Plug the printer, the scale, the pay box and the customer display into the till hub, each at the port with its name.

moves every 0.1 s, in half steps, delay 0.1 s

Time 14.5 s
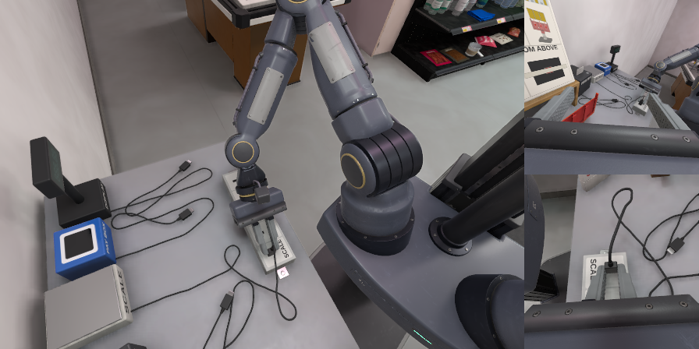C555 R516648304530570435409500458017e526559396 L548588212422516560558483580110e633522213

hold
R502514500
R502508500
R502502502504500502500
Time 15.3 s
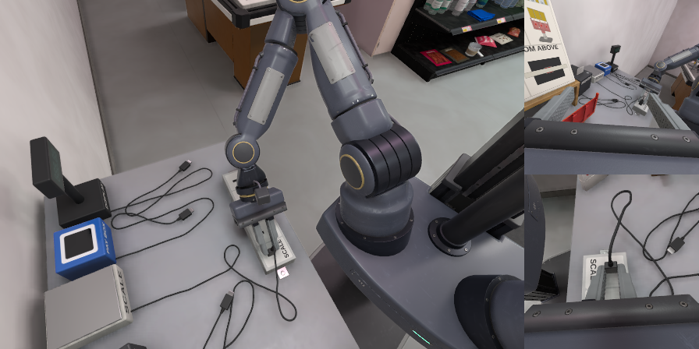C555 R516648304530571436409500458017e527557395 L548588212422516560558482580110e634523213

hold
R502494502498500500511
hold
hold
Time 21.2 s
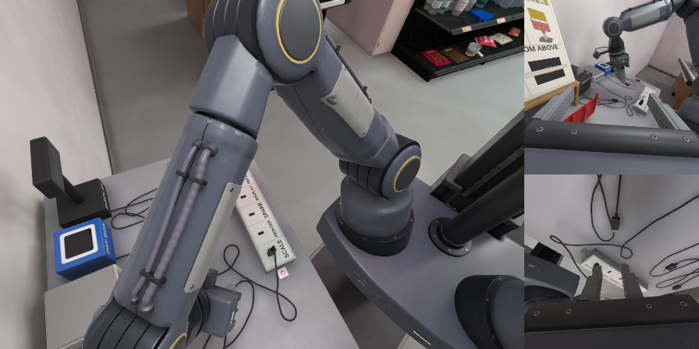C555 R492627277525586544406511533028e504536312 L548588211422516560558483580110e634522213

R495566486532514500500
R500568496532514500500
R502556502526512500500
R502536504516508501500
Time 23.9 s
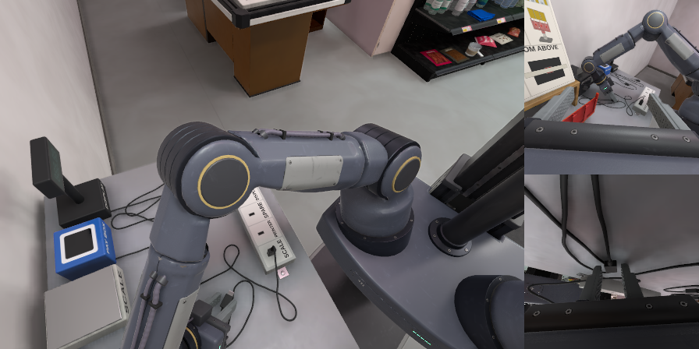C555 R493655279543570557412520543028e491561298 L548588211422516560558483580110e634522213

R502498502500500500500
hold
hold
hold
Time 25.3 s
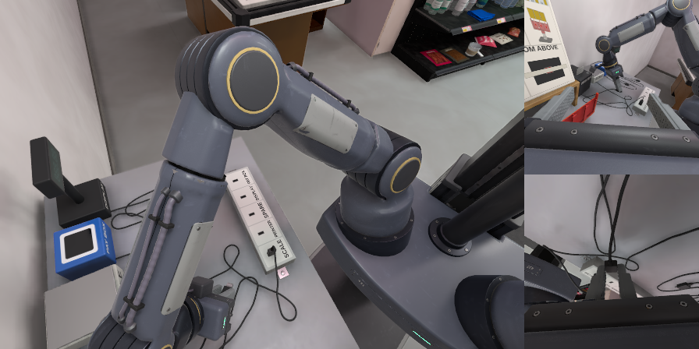C555 R494634280536586537407528526017e500539317 L548588211422516560558483580110e634522213

R510432529466488503500
R513438541466488503500
R518450551466490503500
R521462559466490503500
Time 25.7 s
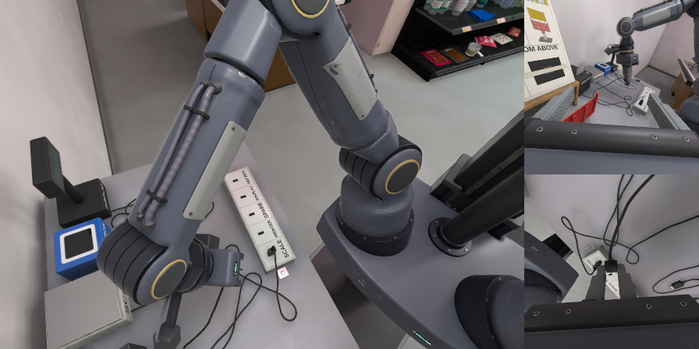C555 R496621289531594516405530510017e514525336 L548588212422516560558483580110e634522213

R519474565466488503500
R519484569468488502500
R521490571466490503500
R524496572466490503500
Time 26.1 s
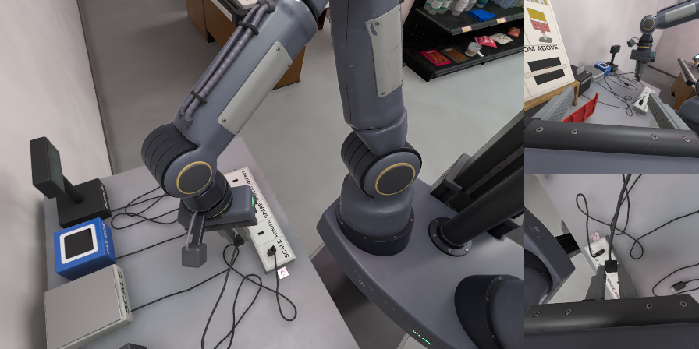C555 R501617303528596493404528495017e534517348 L548588212422516560558483580110e634522213

R522502573466488503500
R519512567466486505500
R519528559466488505500
R518542549468488504500
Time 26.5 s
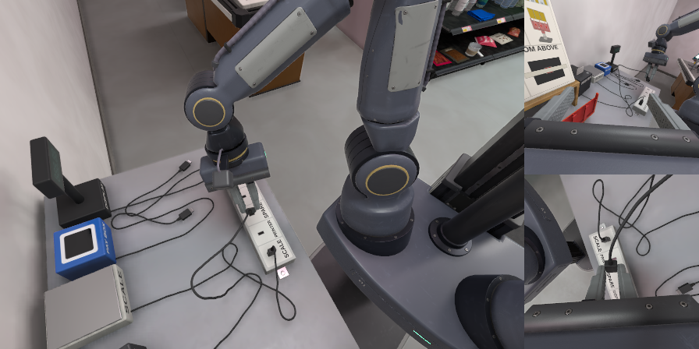C555 R505621318527592471404521480017e545514349 L548588211422516560558483580110e633523213

R513554533468488504500
R507562517466488505500
R505566508466486503500
R506564502466486505500
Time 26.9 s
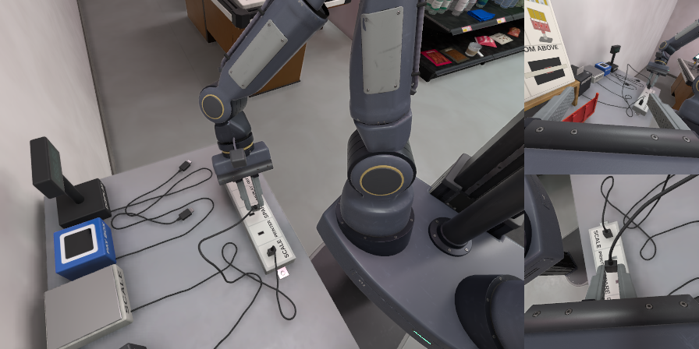C555 R507634322528582451406512467017e531519351 L548588211422516560558483580110e634523213

R511552487468490504500
R518536475470492504500
R518520473478492504500
R513506481486494503500
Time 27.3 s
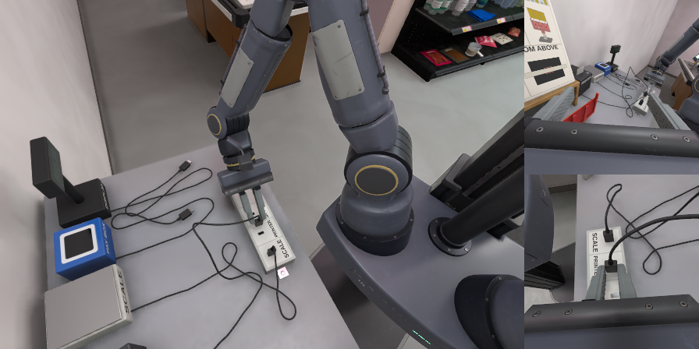C555 R509643318530571436409502459017e518528357 L548588212422516560558483580110e634522213

R507500491
hold
R502498500
hold
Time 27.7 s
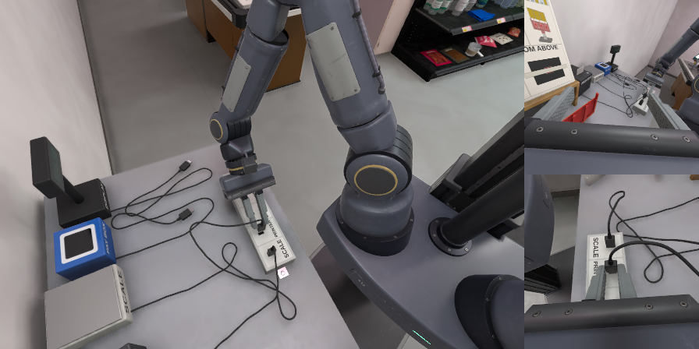C555 R510643317530569435409500458017e518529357 L548588212422516560558483580110e634522213

hold
hold
hold
hold
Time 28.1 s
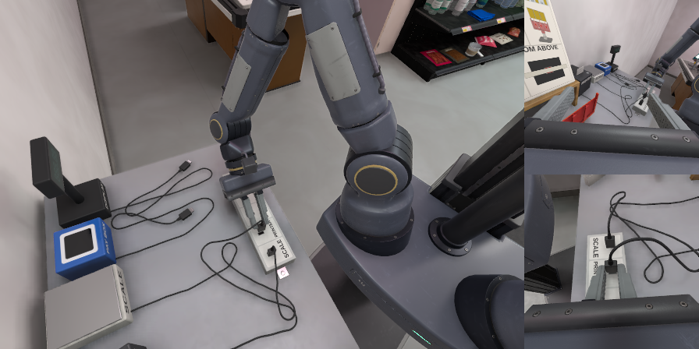C555 R510643317530569435409500458017e518529357 L548588212422516560558483580110e634522213

hold
hold
hold
hold
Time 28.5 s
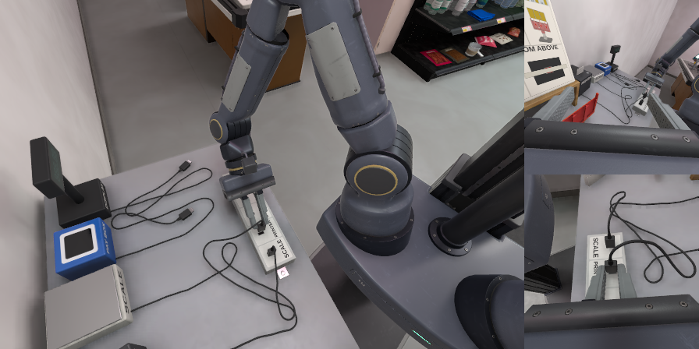C555 R510643317530569435409500458017e518529357 L548588212422516560558483580110e634522213

hold
hold
hold
R502504500
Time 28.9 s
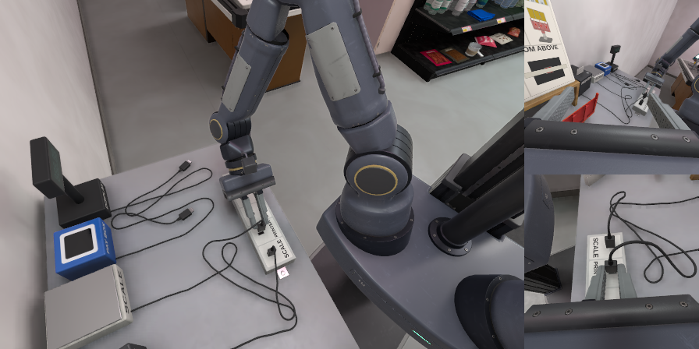C555 R510643317530569435409500458017e518529357 L548588212422516560558483580110e634522213

R502508500
R502510500500500498500
R502510502
R502510502
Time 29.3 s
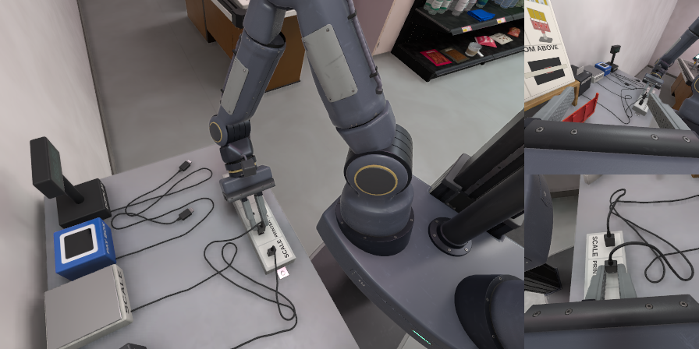C555 R510646317531569435409501458017e515531358 L548588212422516560558483580110e634523213

R502508502
R502508500
R502508500500500502500
hold
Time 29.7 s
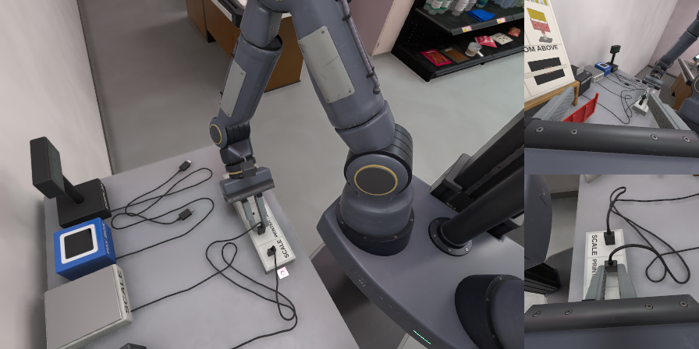C555 R510646317531568434409500458017e514532358 L548588212422516560558483580110e633522213

hold
R502514500
R502520500504500502500
R502522500
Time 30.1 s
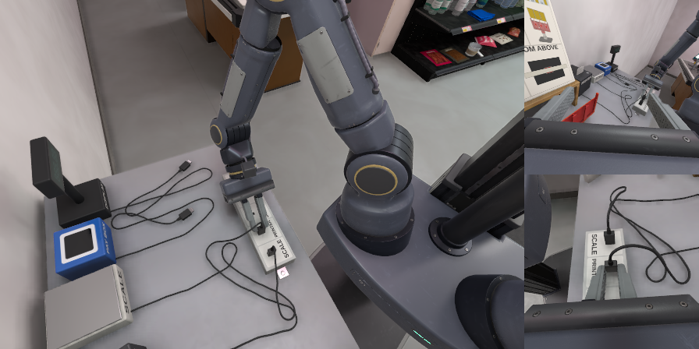C555 R510648316531568434409500458017e513533359 L548588212422516560558483580110e633523213

R502520500
R502520500
hold
R502520500508500503500
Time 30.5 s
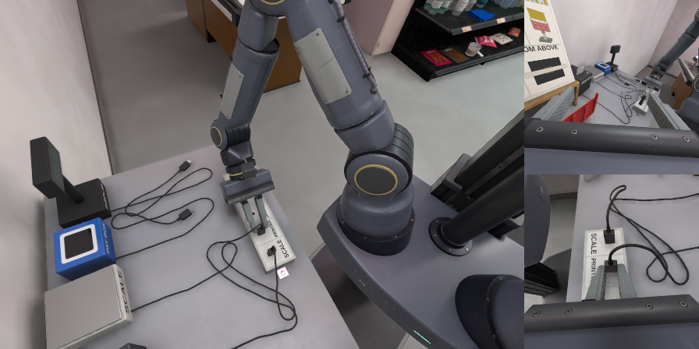C555 R510648316531567433409500458017e513533359 L548588212422516560558483580110e633522213

hold
hold
R502514502506500502500
R502508502504500502500
R500502502
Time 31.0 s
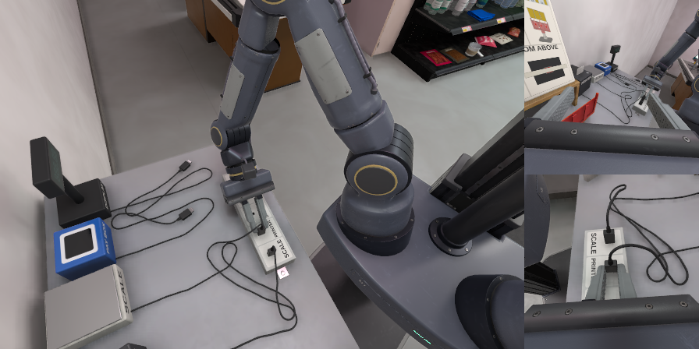C555 R510648316531568433409500458017e513533359 L548589211422516560558482580110e634523213

R500496502
R500494502502500500500
hold
hold
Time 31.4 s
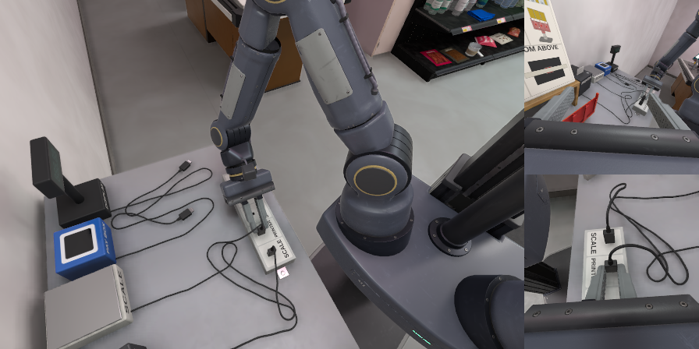C555 R510648316531569434409501458017e514533359 L548588211422516560558483580110e634523213

R500494502500500500511
hold
hold
hold
hold
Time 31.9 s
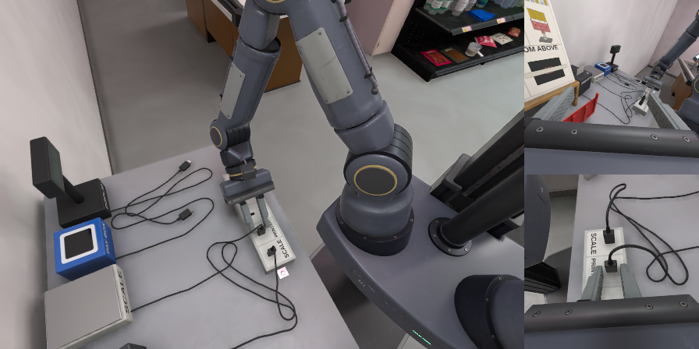C555 R510647317531569435409501458028e514532358 L548588212422516560558483580110e634522213

hold
hold
hold
R504500500
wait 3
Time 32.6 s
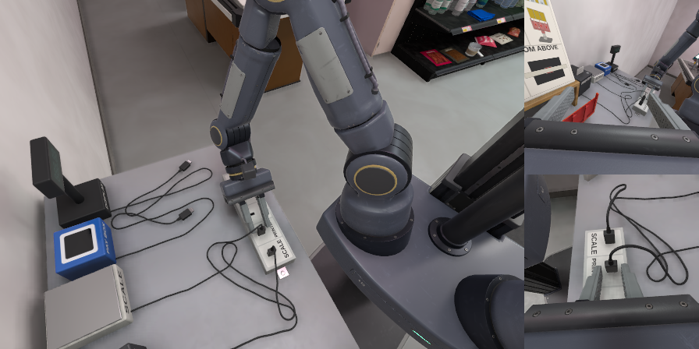C555 R510648316531569434409501458028e514532358 L548588212422516560558483580110e634522213

R499490510
R494480521502502502500
R488474529512506501500
R482472533524510498500
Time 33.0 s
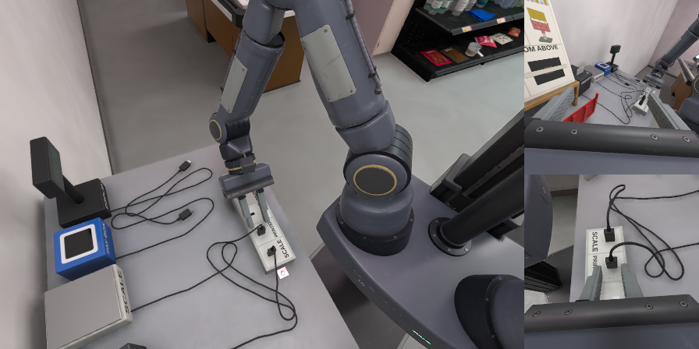C555 R509644320529572437408502460028e518529357 L548588212422516560558483580110e634522213

R477472538530514498500
R475474540532516498500
R471478540532516498500
R467482539534516497500
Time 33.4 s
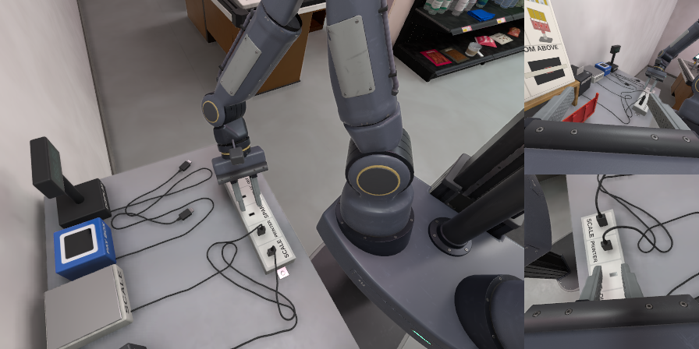C555 R503638329524584452405512473028e527521352 L548588212422516560558483580110e634523213

R463486537532516498500
R461490537532516498500
R459494535534514497500
R456496533534514497500
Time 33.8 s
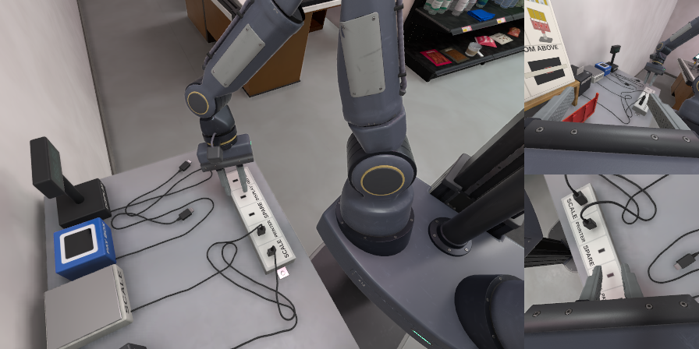C555 R494636337522594472403519488028e529520350 L548588212422516560558483580110e634523213

R454498532532516498500
R454498532532516498500
R454498532534516499500
R456498531534516499500
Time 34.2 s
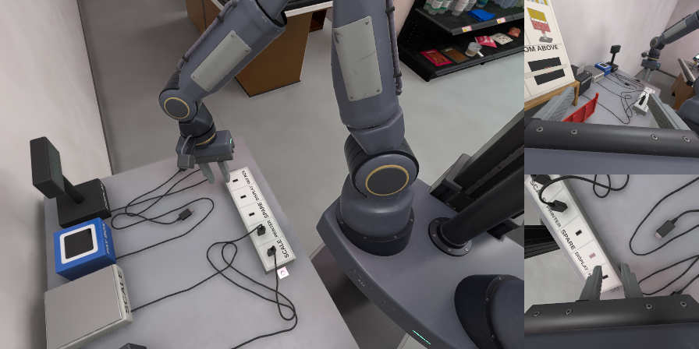C555 R483636344522597494403522505028e524522348 L548588212422516560558483580110e634522213

R456496531532516498500
R454496532532516498500
R456496531534516499500e463522487
R458496531534516499500
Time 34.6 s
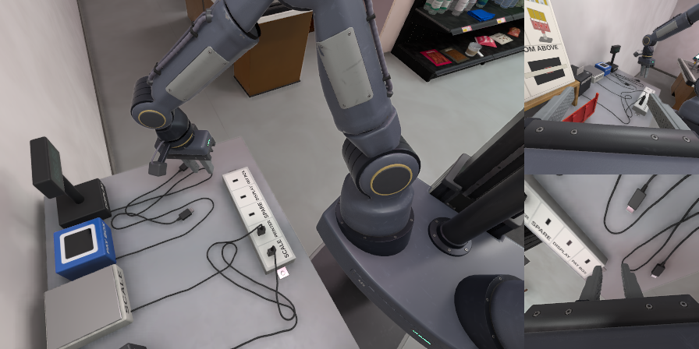C555 R473635351524596515405520522028e516526345 L548588212422516560558483580110e634523213

R456496531532516498500
R456496531532516498500
R458498529534514497500
R460502529534514497500
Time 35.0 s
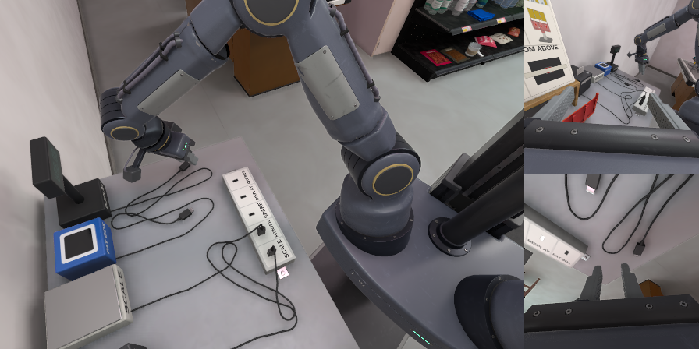C555 R463635358529589535409515538028e506533340 L548588212422516560558483580110e634523213

R462512529532516500500
R466522527532516500500
R477530520532514498500
R489534513530512498500
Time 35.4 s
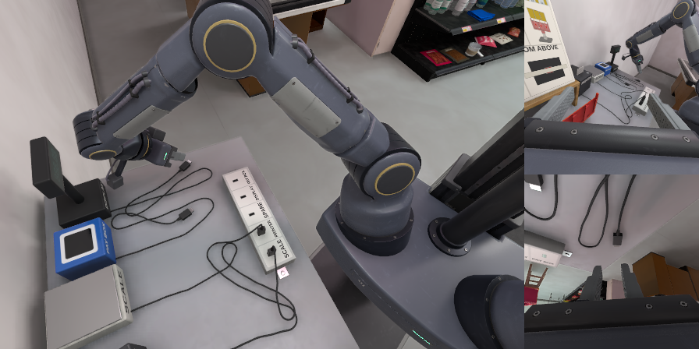C555 R456640363536577552415506552028e495544333 L548588212422516560558483580110e634523213

R496526506522510498500
R500518504514506499500
hold
hold
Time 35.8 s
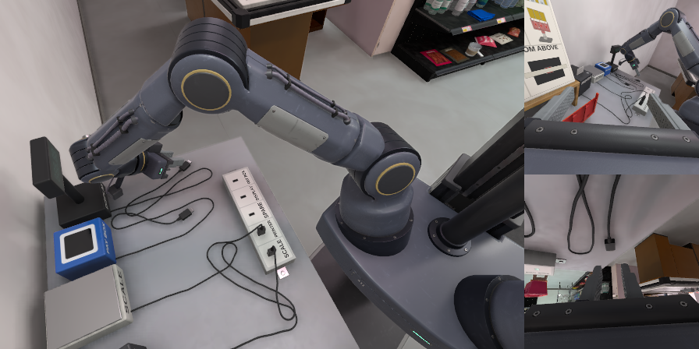C555 R455644364540570559417500556028e490551329 L548588212422516560558483580110e634523213

hold
hold
R504508502
R504518504500502502500
R507532508
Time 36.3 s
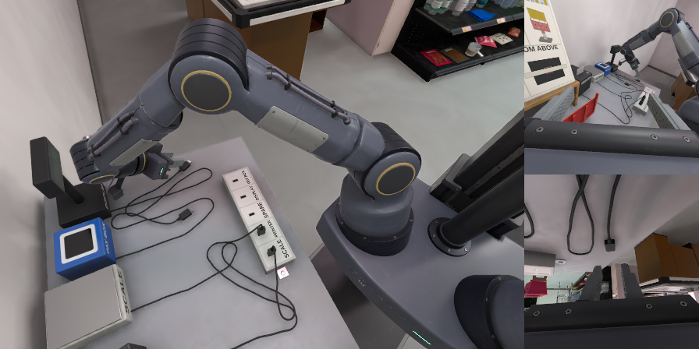C555 R455645364540571559417500556028e490552329 L548588212422516560558483580110e634523213

R509544511
R511542513
R513534515
R511520511
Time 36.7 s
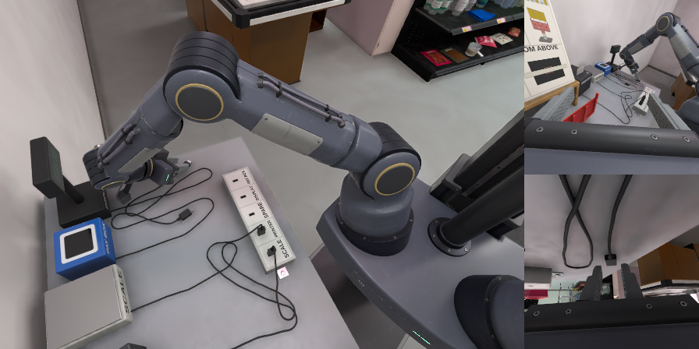C555 R457654367540571558418500557028e487556329 L548588212422516560558483580110e634523213

R506510506
hold
hold
R502498502500500500472
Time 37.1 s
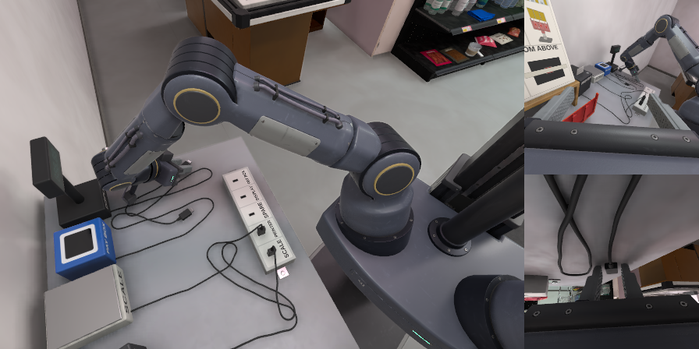C555 R458656368540571558418500557028e487557330 L548588212422516560558483580110e634523213

hold
R502498500
hold
hold
hold
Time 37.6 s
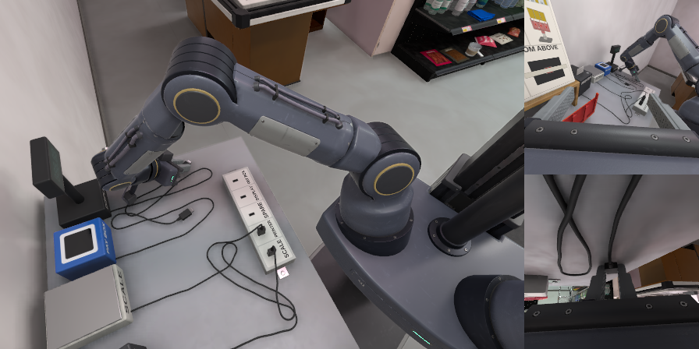C555 R458656368540571558418500557017e487557330 L548588212422516560558483580110e634523213

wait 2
R502488502496500500500
R504474500490496501500
R506460500482490501500
R508450497474488502500
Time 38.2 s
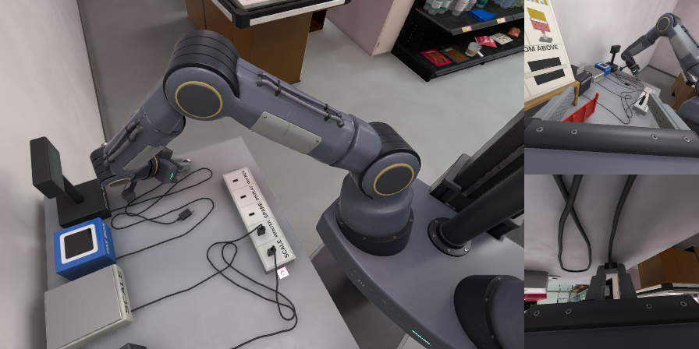C555 R458653368538574556416502555017e490551333 L548588212422516560558483580110e634523213

R512444495468486502500
R515440493464484503500
R523446488466484503500
R529448484466482503500
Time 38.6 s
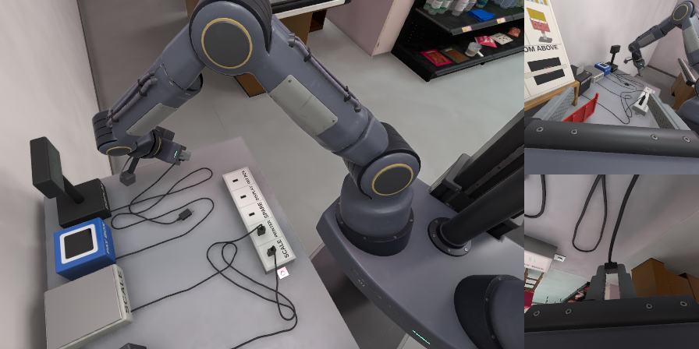C555 R460641366531586540410512543017e502537341 L548588212422516560558483580110e634523213

R535456481466482503500
R541464479466484503500
R544472477464484503500
R548478474464484503500
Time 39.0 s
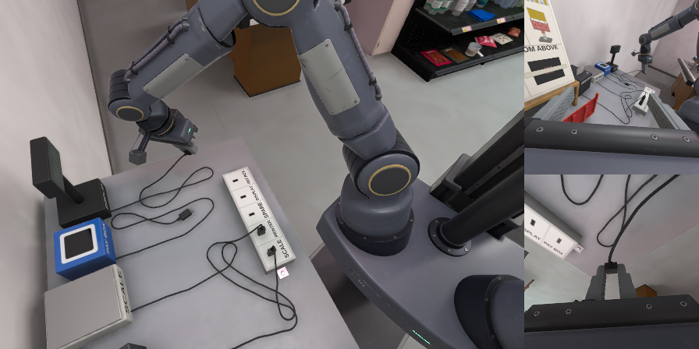C555 R468632362525595520405519526017e516526348 L548588212422516560558483580110e634523213

R548486474466484503500
R548490474466484501500
R548492474466484501500
R548494474466482503500
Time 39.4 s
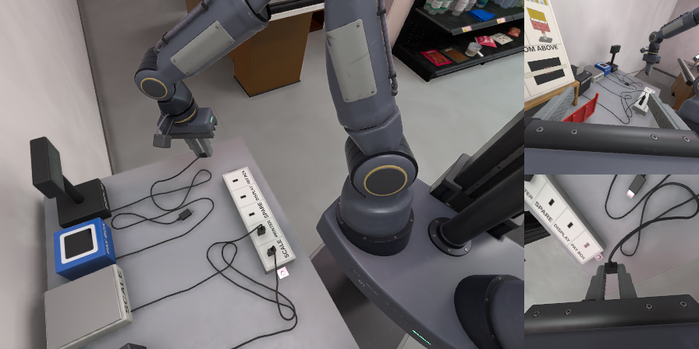C555 R478630356522598498403522509017e526522351 L548588212422516560558483580110e634523213

R548496474464482503500
R548500476464484503500
R548506476464484503500
R546510476464482503500
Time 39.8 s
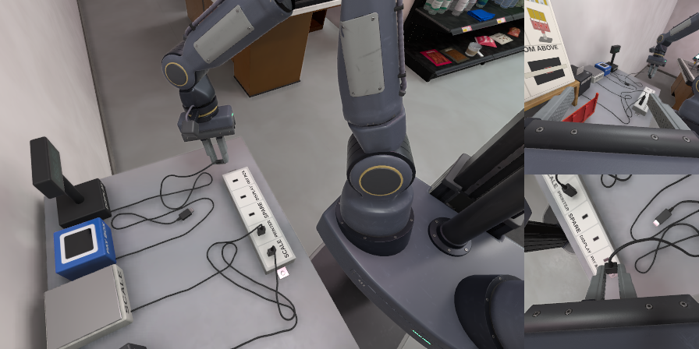C555 R489630350521595475402519490017e531520352 L548588212422516560558483580110e634523213

R537522481466482503500
R529534488466482503500
R521544492466482503500
R514546493466484503500
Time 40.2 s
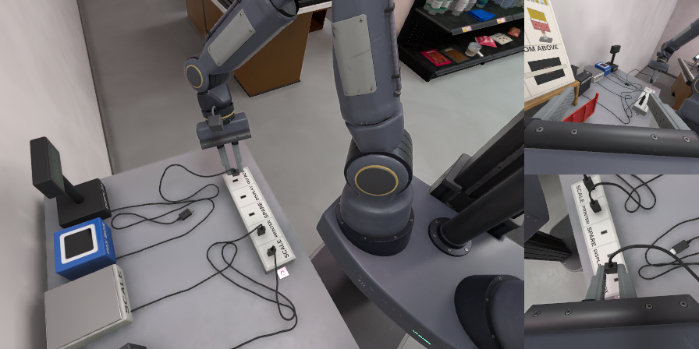C555 R496636346524586454404512473017e524525356 L548588211422516560558483580110e634523213

R513536483468484502500
R516526475470484504500
R516514477478488504500
R513504483486494501500
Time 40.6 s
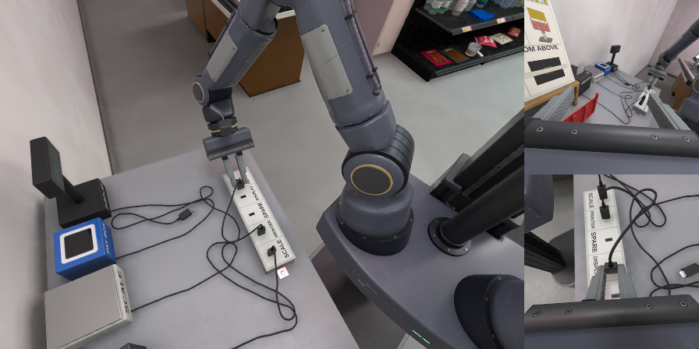C555 R498643342528574439408502460017e516532362 L548588212422516560558483580110e634523213

hold
R504498498498498500500
hold
hold
